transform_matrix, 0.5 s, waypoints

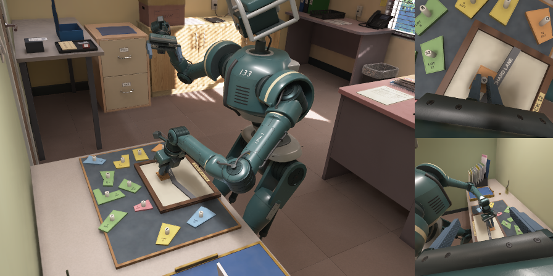R 296 -256 434, 21 91 -35, 97 -17 15, 110. L 392 -38 51, 14 -39 -91, -97 -25 -4, 13. Base. Camera 787 1065 838, -41 -78 -48, -89 45 4
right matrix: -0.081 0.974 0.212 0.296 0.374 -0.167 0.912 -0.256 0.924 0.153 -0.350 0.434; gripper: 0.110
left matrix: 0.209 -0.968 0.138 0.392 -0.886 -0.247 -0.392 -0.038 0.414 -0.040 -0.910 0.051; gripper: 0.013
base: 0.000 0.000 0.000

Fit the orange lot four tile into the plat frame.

left matrix: 0.218 -0.969 0.117 0.394 -0.875 -0.247 -0.416 -0.037 0.432 -0.011 -0.902 0.049; gripper: 0.028
